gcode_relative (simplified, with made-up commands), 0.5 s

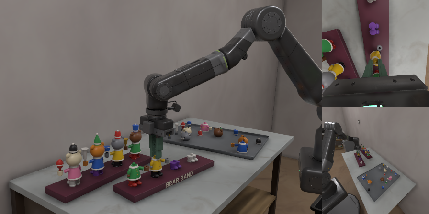R 621 319 101, 0 0 -100, -93 37 0, 15. Base. Camera 254 1192 458, 37 -91 -21, -93 -38 2

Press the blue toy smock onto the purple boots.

G91 G1 X-2.4 Y-5.1 Z14.6 A-0.1 B-0.2 C0.5 S19.9
